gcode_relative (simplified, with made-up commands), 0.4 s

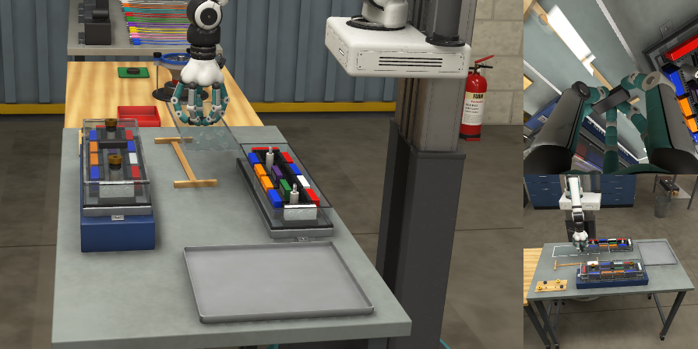R 487 98 979, 1 0 -100, -12 99 0, 18, tips 0 -17 146, 35 -11 146, 9 14 145, -9 14 145, -35 -10 146. Base. Camera 567 2098 1583, -11 -93 -35, -99 10 5

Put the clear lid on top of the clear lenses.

G91 G1 X-67.0 Y73.7 Z11.2 A0.4 B-0.1 C-1.6 S3.1
